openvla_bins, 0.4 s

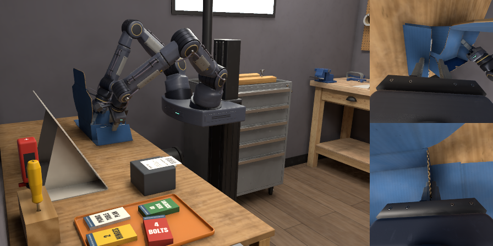R -489 2 1785, -42 91 2, -48 -24 84, 2. L -320 6 1530, -32 59 74, -37 -80 48, 36. Base. Camera 494, 1 -96 -26

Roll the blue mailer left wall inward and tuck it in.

128 128 128 128 128 128 1 109 119 161 124 128 126 93 128 128 128
